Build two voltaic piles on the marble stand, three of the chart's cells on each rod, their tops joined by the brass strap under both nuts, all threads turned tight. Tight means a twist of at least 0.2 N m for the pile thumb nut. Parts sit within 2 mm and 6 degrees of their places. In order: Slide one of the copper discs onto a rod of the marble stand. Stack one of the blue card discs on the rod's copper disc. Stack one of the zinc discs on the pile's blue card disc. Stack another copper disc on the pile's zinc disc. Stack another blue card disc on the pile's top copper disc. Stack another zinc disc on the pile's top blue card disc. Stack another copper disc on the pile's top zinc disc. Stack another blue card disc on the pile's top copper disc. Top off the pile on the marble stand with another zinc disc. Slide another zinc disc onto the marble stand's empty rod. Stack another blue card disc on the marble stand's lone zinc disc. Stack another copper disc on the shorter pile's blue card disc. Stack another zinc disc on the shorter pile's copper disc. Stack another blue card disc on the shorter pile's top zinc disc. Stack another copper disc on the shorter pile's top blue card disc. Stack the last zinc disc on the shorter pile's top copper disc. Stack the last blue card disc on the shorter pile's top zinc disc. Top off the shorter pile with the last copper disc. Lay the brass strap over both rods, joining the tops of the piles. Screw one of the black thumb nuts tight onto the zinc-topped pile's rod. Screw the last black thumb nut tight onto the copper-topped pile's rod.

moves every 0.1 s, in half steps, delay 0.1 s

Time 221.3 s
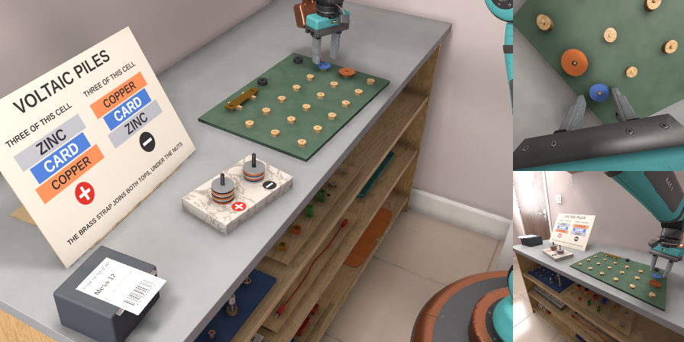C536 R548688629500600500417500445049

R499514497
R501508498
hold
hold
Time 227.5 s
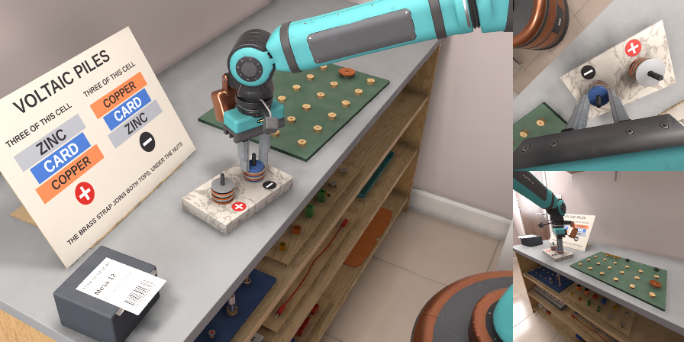C536 R500682500500600500417500445034

hold
R502496501500500500524
hold
hold
hold
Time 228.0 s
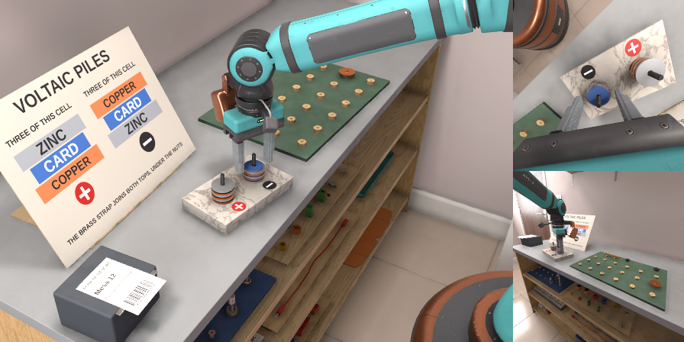C536 R500682500500600500417500445058

R503484502
R503460509
R506442538
R514440581
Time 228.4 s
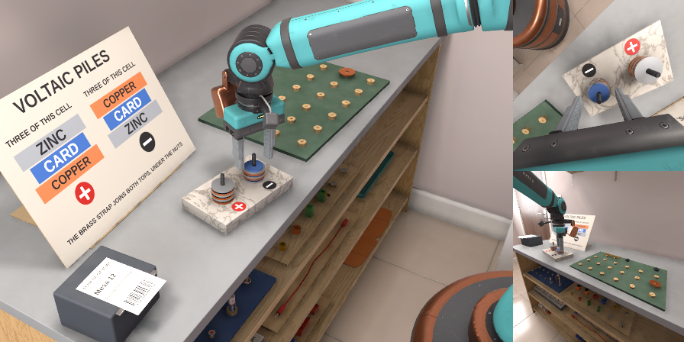C536 R500677502500600500417500445058

R522454623
R529472649
R536488660
R542496662
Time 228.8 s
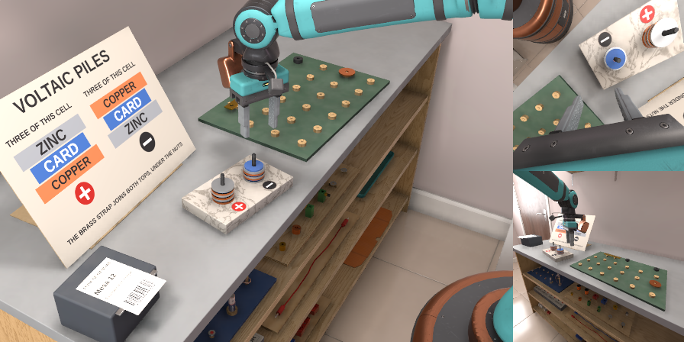C536 R503672520500600499417500445058

R549498662502500501497
R554496661
R561498658
R567498657
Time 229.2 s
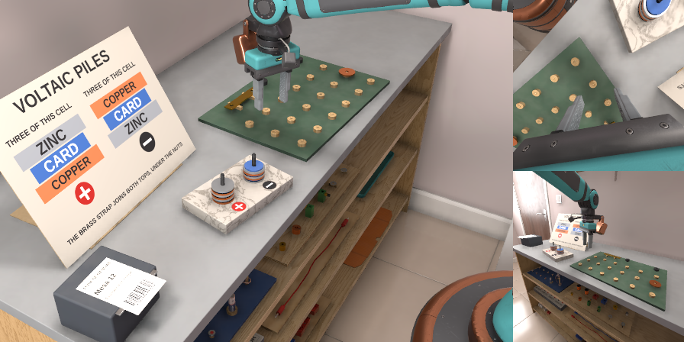C536 R512672550499600499417499445055

R575498652
R581498649
R588498647
R593498643
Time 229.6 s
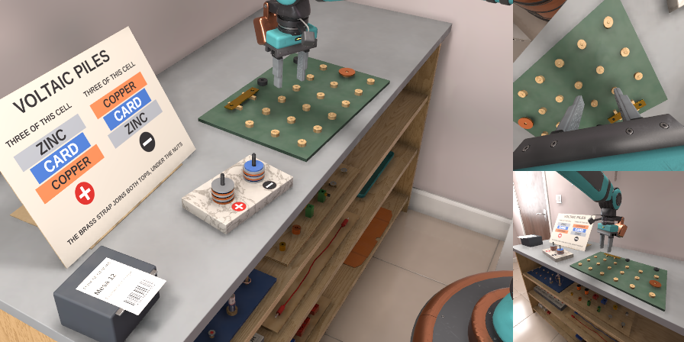C536 R522672571499600499417499445055

R598498639
R604498636
R609498632
R614498628
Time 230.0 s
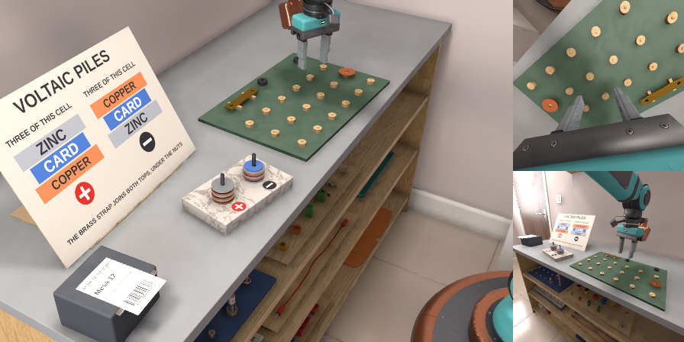C536 R540672597499600499417499445055

R614512618
R612536610
R593556588
R564570556
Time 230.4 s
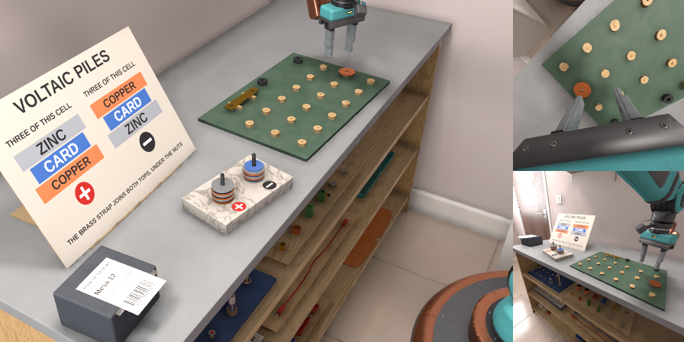C536 R558676616499600499417499445055

R535562528
hold
R504514501
R501502498
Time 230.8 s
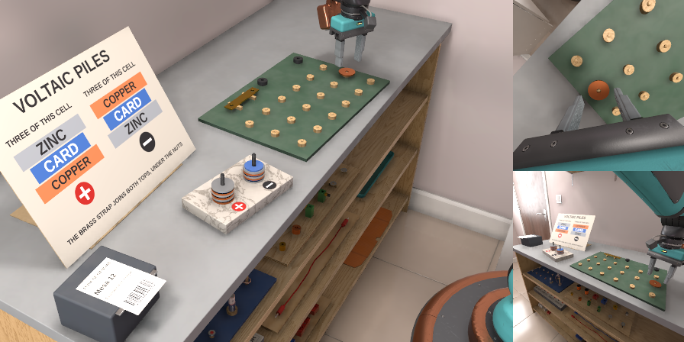C536 R562684620499600500417499445055

hold
hold
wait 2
R498498496
hold
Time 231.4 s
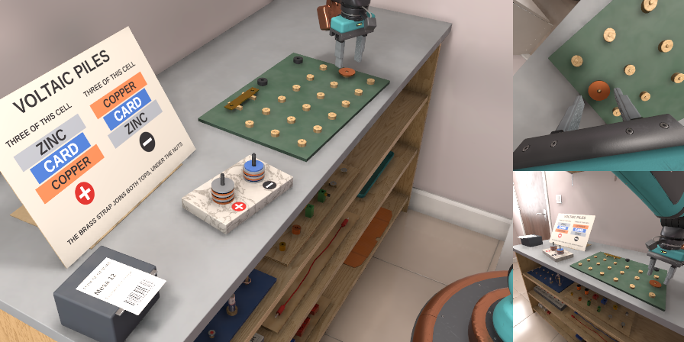C536 R562685619500600500417500445055

hold
hold
hold
R499508497
R499520497
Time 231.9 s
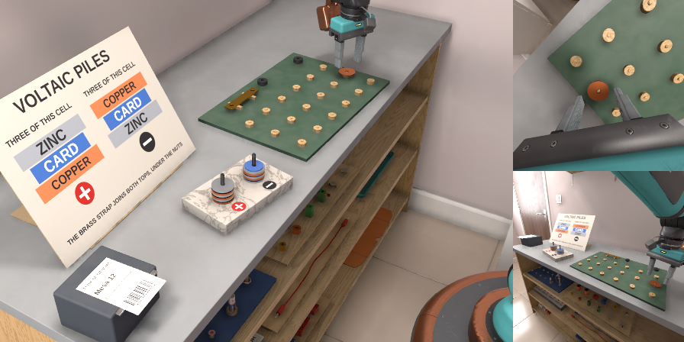C536 R562685619500600500417500445055

R499528497
R498528499
R498522499
R501516498
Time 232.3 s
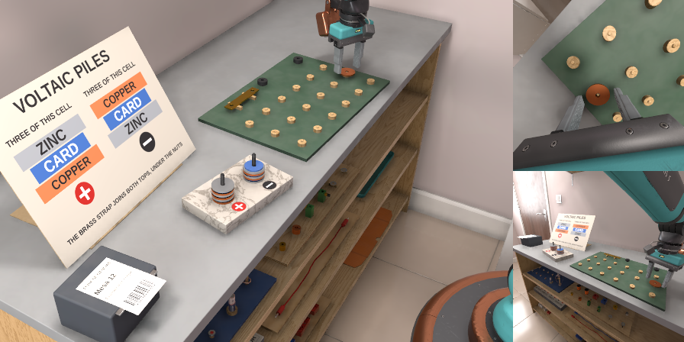C536 R562689619500600500417500445055

R501508498
hold
hold
hold
R499498497500500500460
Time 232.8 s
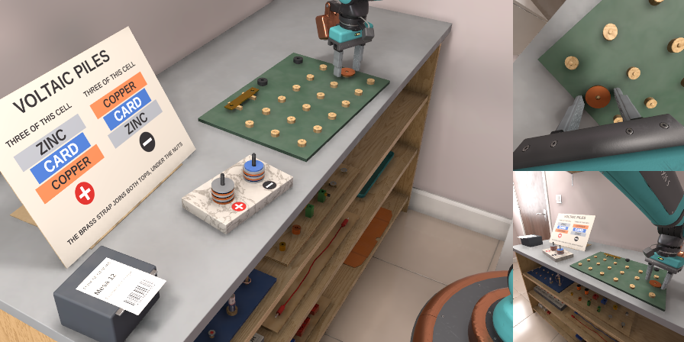C536 R562691619500600500417500445055

R499498497500500500460
R501498498500500500460
hold
R501484498
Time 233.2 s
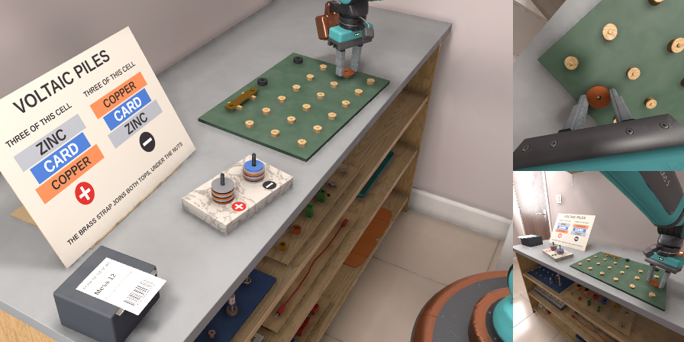C536 R562691619500600500417500445040

R499460497
R493426486
R481396463
R466394432
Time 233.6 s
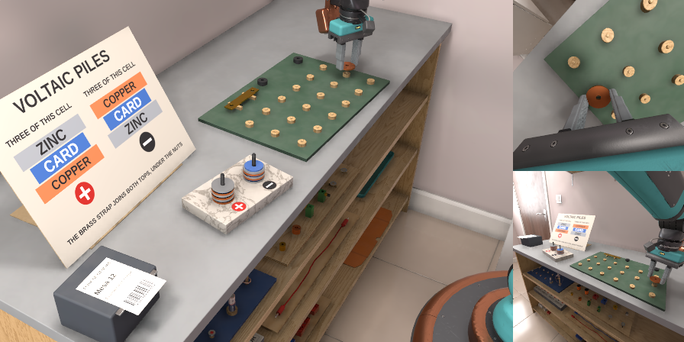C536 R561682618500600500417499445040

R449420396
R436454372
R428478359
R425490352
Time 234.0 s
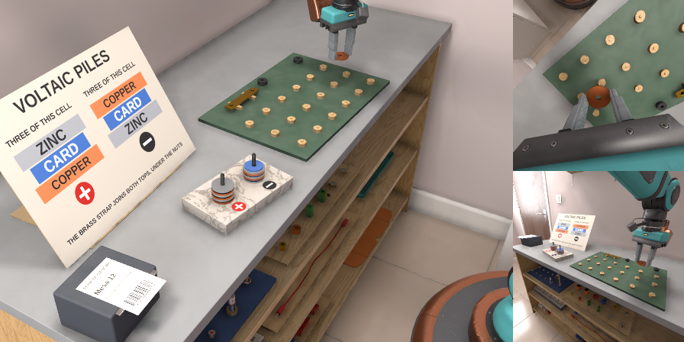C536 R553672602500600500417500445040

R425496352
R426498351
R426500351
R426498351
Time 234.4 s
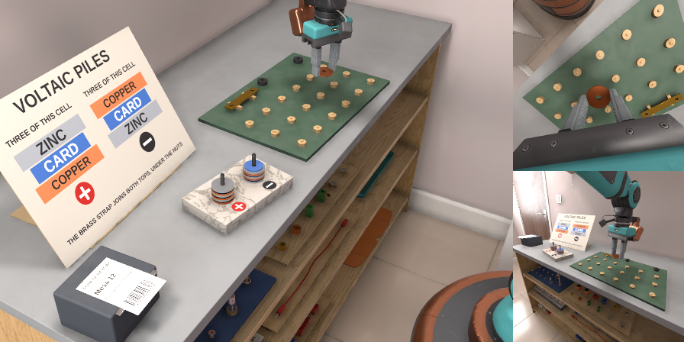C536 R540672578500600500417500445040

R425500352
R425498352
R425498352
R426498351
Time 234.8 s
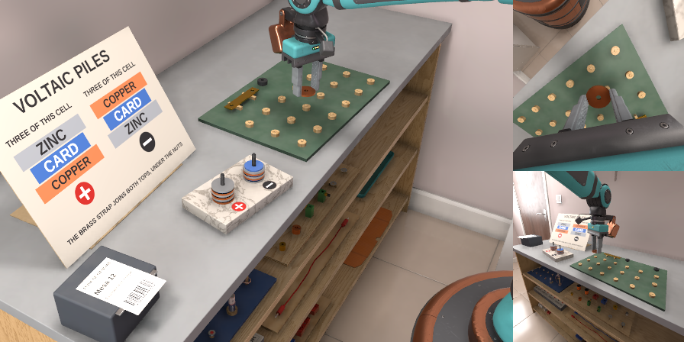C536 R526672551500600501417500445040

R426498351
R425498352
R425498352
R427498353
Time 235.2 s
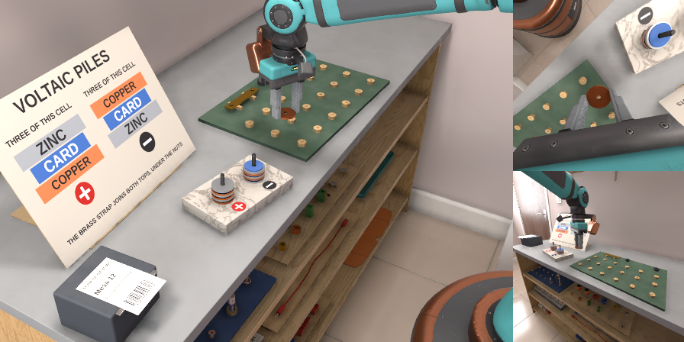C536 R514672527500600501417500445040

R427498353
R432500367
R446504390
R463504425
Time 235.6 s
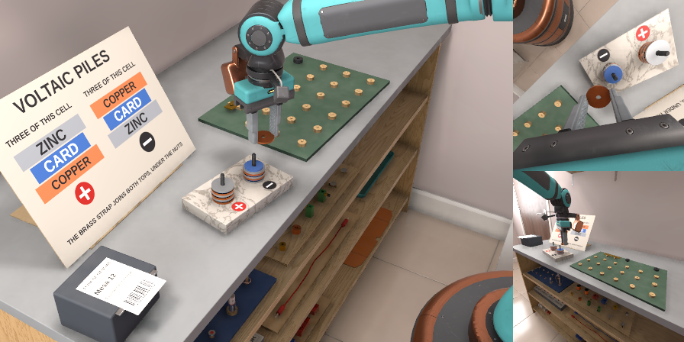C536 R502672505500600501417500445040

R480502458
hold
R499498494
R503498499500500500500
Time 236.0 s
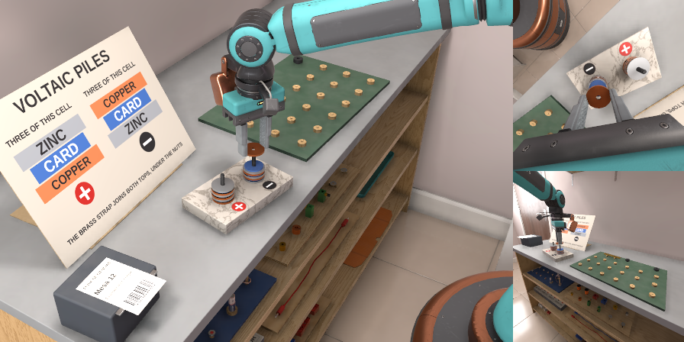C536 R500673499500600500417500445040

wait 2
R502506501
R502518501
R502534501
R503542499
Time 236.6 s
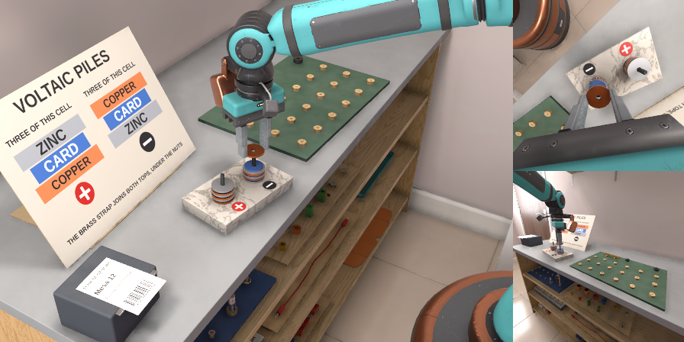C536 R500674499500600500417500445040

R501540498
R501530498
hold
hold
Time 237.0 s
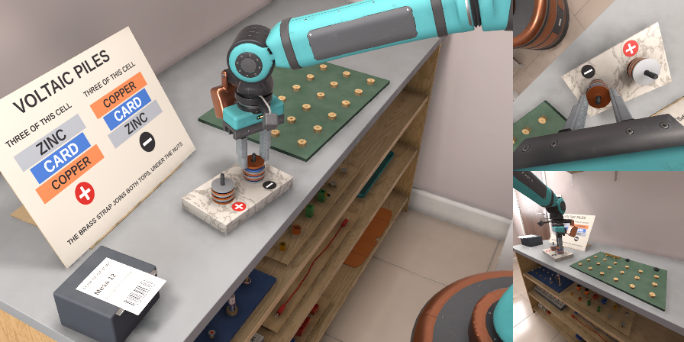C536 R500680499500600500417500445040

hold
R503498499
R503494499
R503492499
hold
R503496499
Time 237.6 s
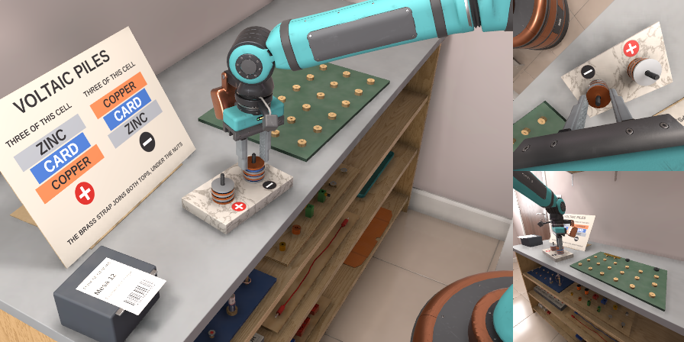C536 R500680499500600500417500445040

R503502499
R503504499
R501504498
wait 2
R502498501
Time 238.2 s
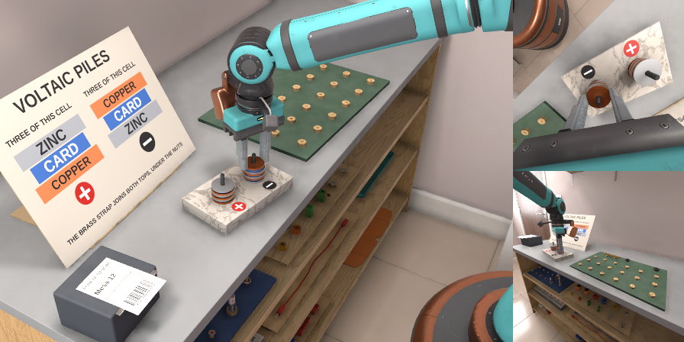C536 R500681499500600500417500445040

R502494501
R502492501
hold
R503496499
R503502499
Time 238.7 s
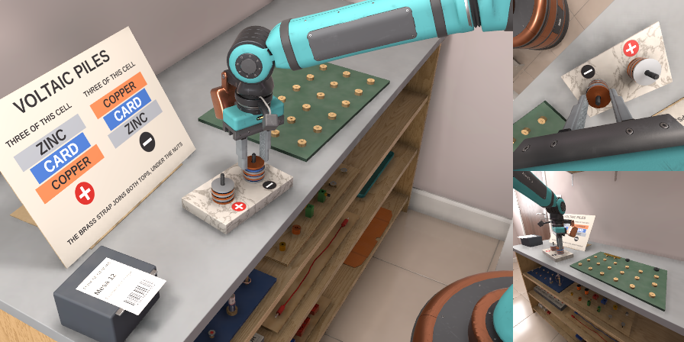C536 R500680499500600500417500445040

R503506499
hold
R503504499
hold
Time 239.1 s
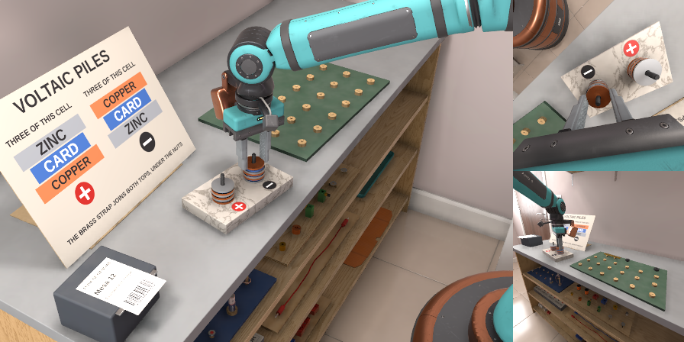C536 R500681499500600500417500445040

hold
R503498499
R503494499
R503492499
R503494499
R503500499
R503506499
hold
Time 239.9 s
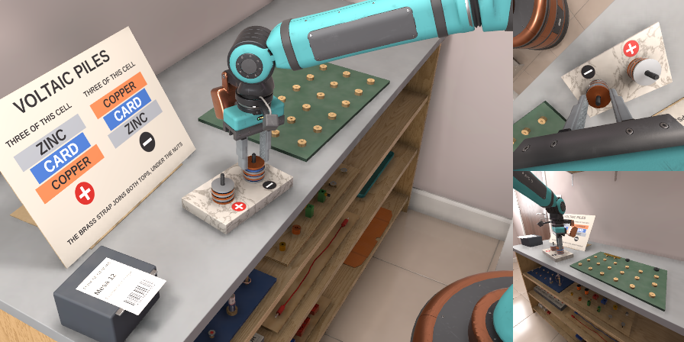C536 R500681499500600500417500445040

hold
hold
R503498499
hold
hold
hold
R503496499
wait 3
R503498499500500500518
hold
hold
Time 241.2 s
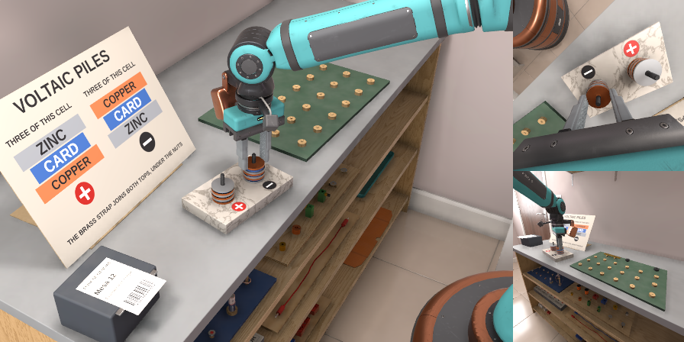C536 R500681499500600500417500445046

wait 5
R503496502
hold
hold
R504496501
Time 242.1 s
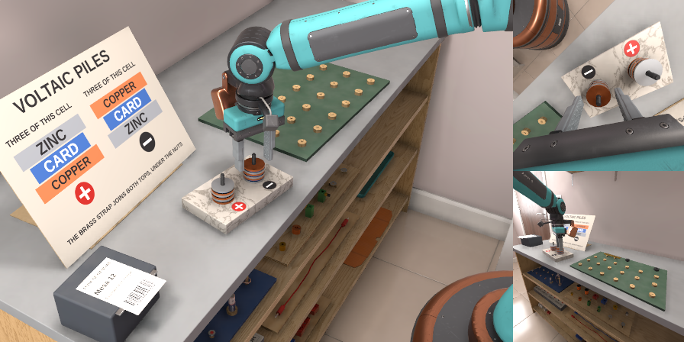C536 R500681500500600500417500445058

hold
hold
hold
R500476507
R500456522500502500500
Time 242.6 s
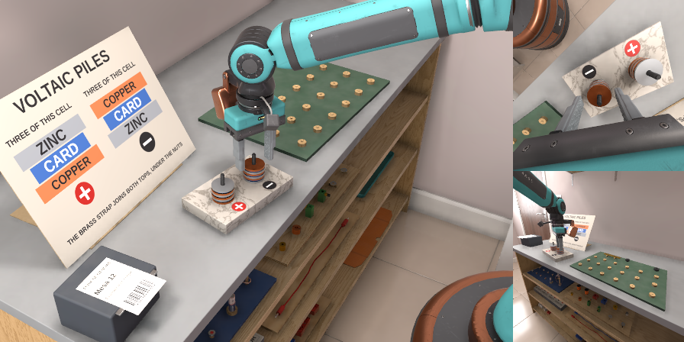C536 R500680500500600500417500445058

R497446563500510500500
R494452607500522500475
R489470643500540500500
R488484661500556500500
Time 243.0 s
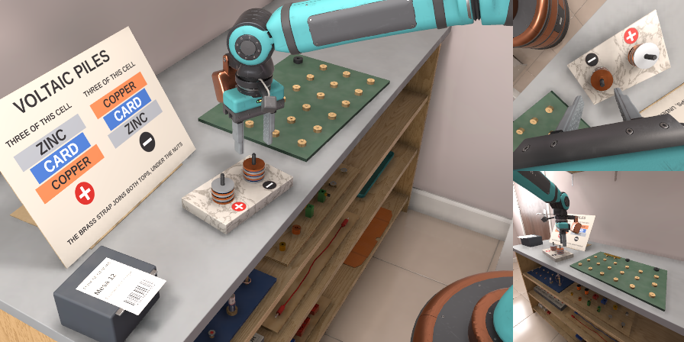C536 R500674508500600500414500449045

R488492667500568500500
R488496668502574501500
R489496668502576501500
R488498669502578500500
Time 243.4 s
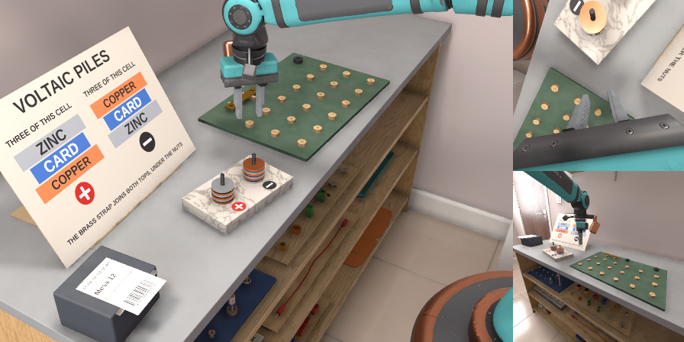C536 R497672538500600499401500487033

R489498670502578500500
R489502668502576500500
R489522661502572500500
R490546647502564500500
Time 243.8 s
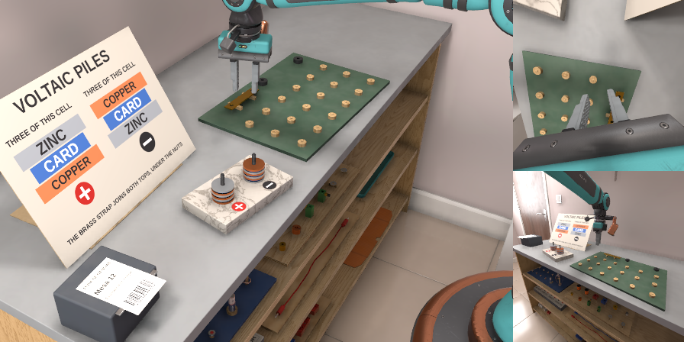C536 R494672565500600499405500530033

R493566607502548499500
R497570563502530499500
R501550527
hold
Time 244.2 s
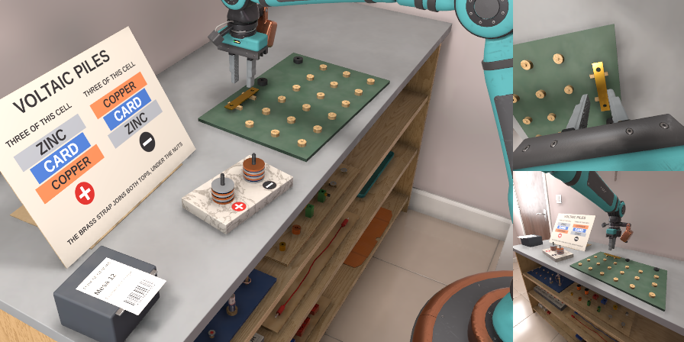C536 R493682582500600500416500554033

hold
hold
hold
hold
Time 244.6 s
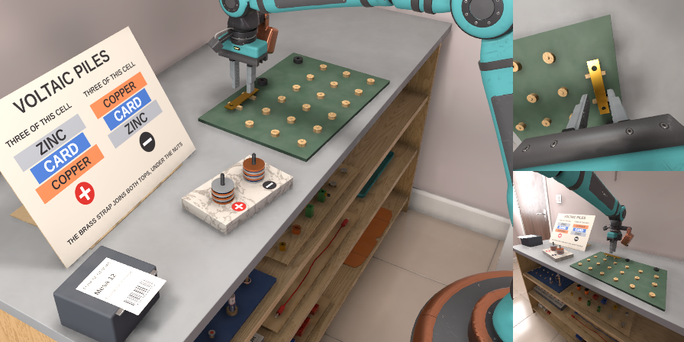C536 R493684583500600500416500555033

R500512500
R498526501500502500500
R498536501
R498534501
R502526499500502500500
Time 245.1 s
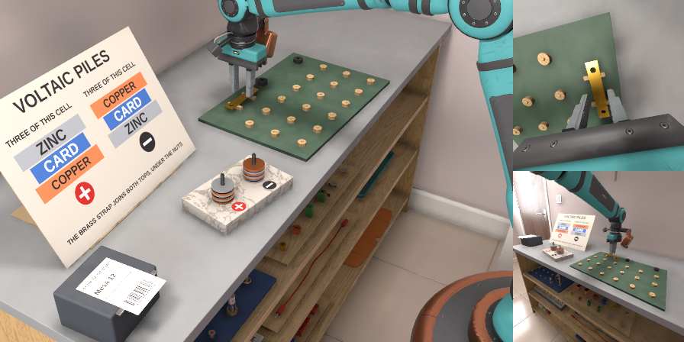C536 R493688583500600500417500555033

R502516499
R502508499
hold
hold
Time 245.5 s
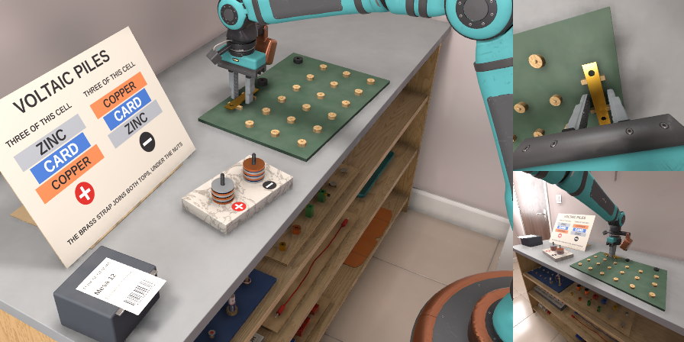C536 R493692583500600500417500556033

hold
R503498501500500500467
hold
hold
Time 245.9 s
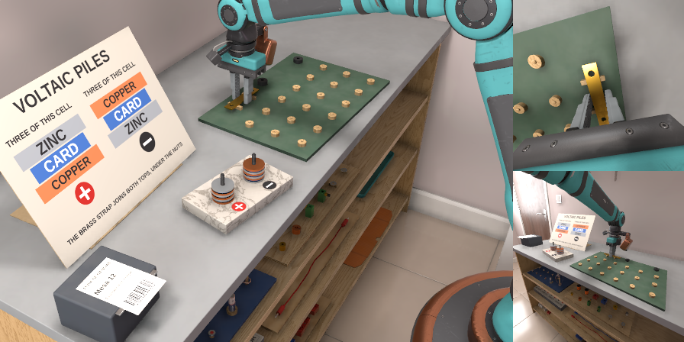C536 R493692583500600500417500556021

hold
R502494499
R502474499
R503446493
R502410474
R502390446499502503500
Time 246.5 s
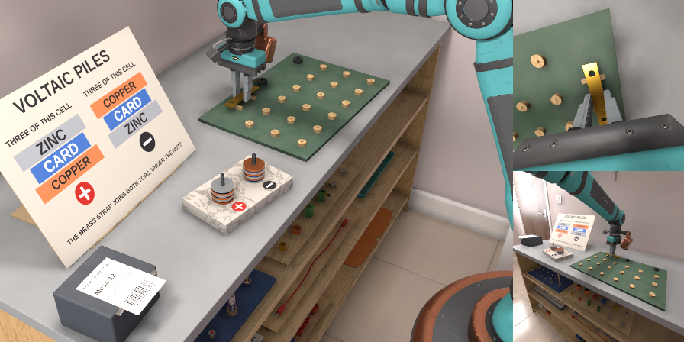C536 R493689583501600500417500556021

R502404407
R502434375500506500500
R502468351499506498500
R502486342499508498500
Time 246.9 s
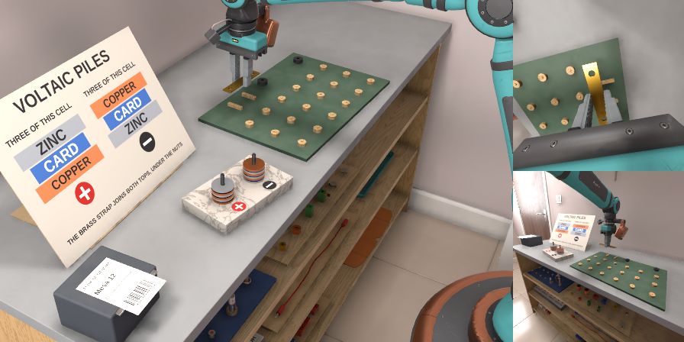C536 R493674570500600500418499557021

R503494338498508501500
R504496339498508501500
R503496338498506501500
R503496339498506501500
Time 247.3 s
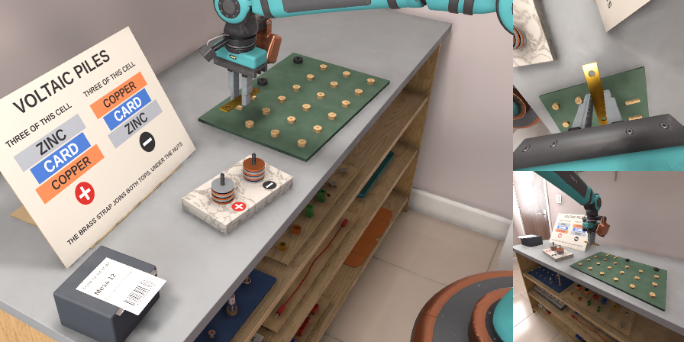C536 R493673541500600501421500561021

R503498338500508500500
R503498337499508498500
R502498338497506500500
R501498343497506500500
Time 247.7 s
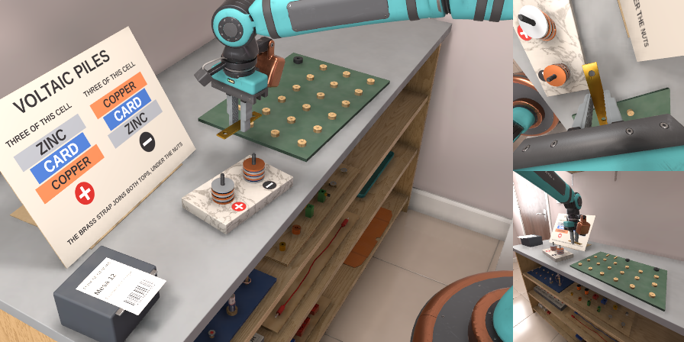C536 R493673514500600501424500565021

R502500367
R503502397
R503502439
R502500472
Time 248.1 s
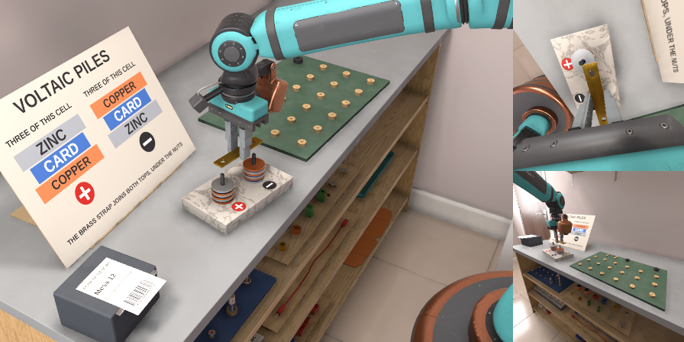C536 R493673495500600501425500566021

hold
hold
hold
R501504499
R503510500
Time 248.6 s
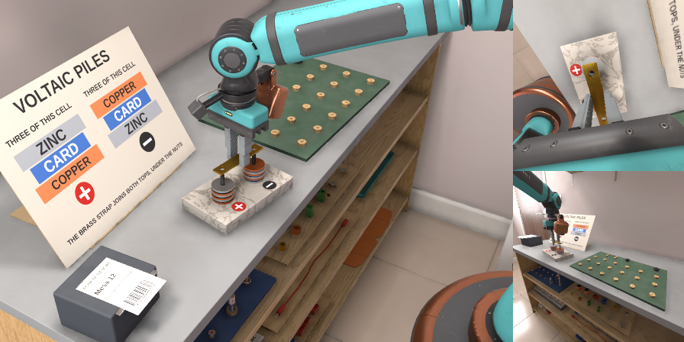C536 R493674491500600500425500566021

R503518500
R503520500
R503524500
R503526500
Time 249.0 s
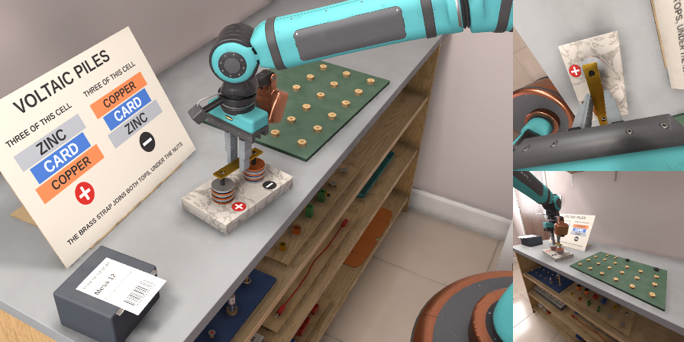C536 R493676491500600500425500566021

R503524500
R503518500
hold
R501502499
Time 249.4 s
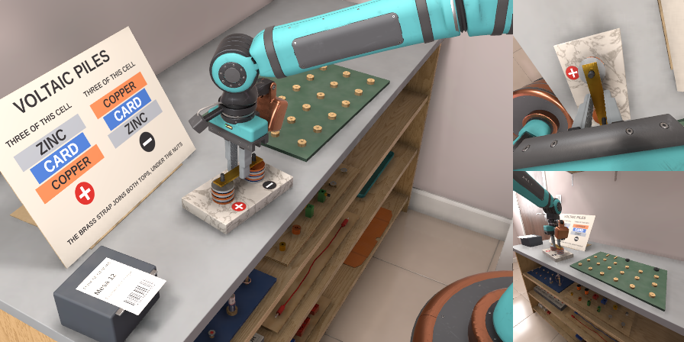C536 R493681491500600500425500566021

R501498499
hold
hold
R503496500501500501515
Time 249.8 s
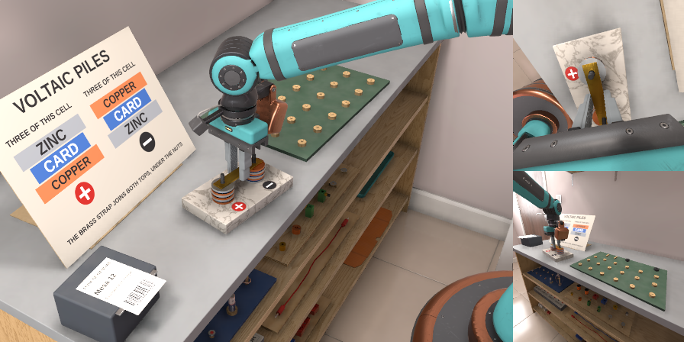C536 R493682491500600500425500566021

hold
hold
R503496500500500500500
R503492500
R503472503
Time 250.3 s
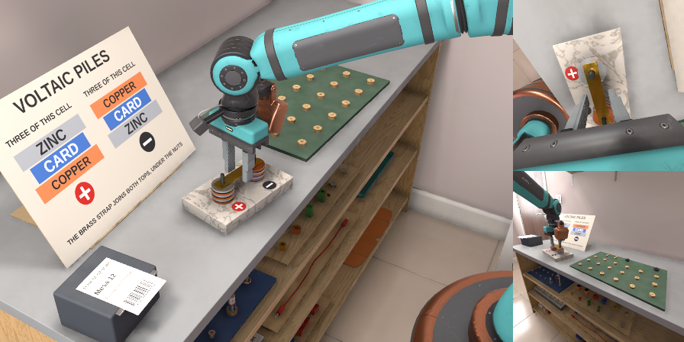C536 R493681491500600500425500566036

R505452514
R508436549500496500500
R513436590500488500500
R517454626500466500500
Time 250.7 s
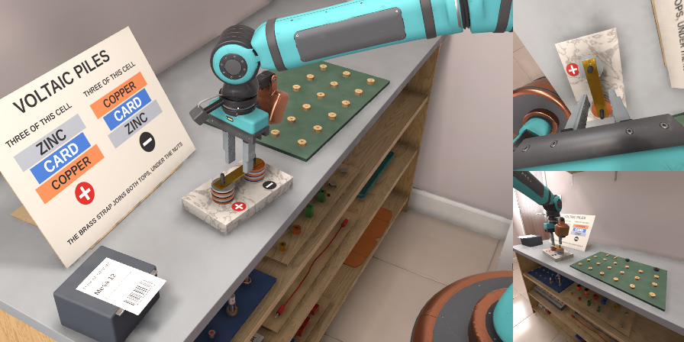C536 R493674495500600500424500565036

R519476646500444500500
R521490655500418500500
R521496660500400500500
R522498660501388502500
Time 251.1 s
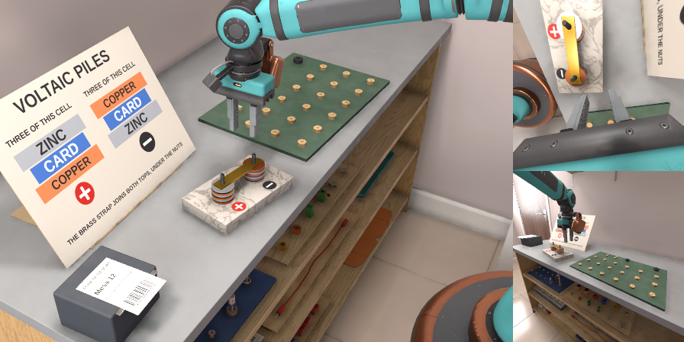C536 R495670516500600499410500543036

R521498661503384501500
R521500661502382502500
R520498661502380500500
R521498661502380500500
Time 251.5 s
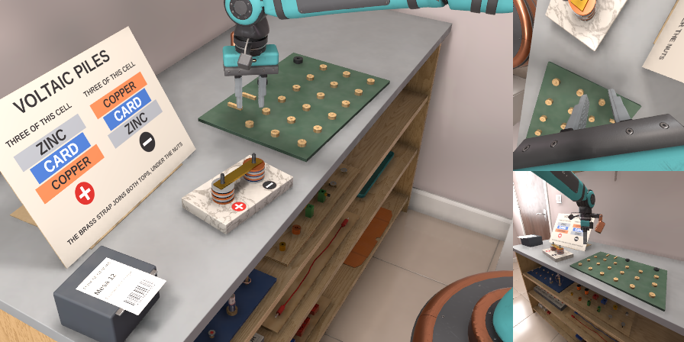C536 R498670542500600499402500481036

R522498660502380501500
R523498660502382501500
R522498661502382501500
R522500661501382502500
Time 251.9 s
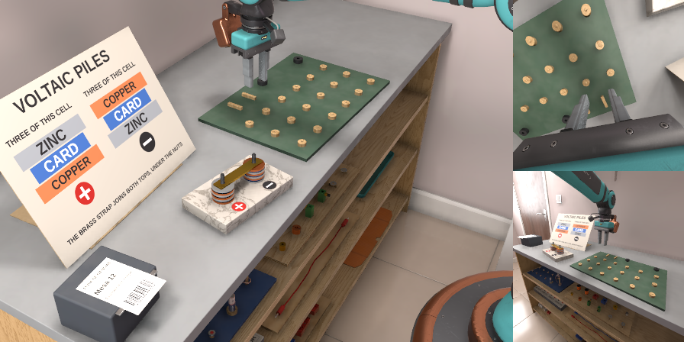C536 R502670572500600499443499418036

R520506659500386500500
R520532646502402499500
R518558627502422500500
R514574587502448500500
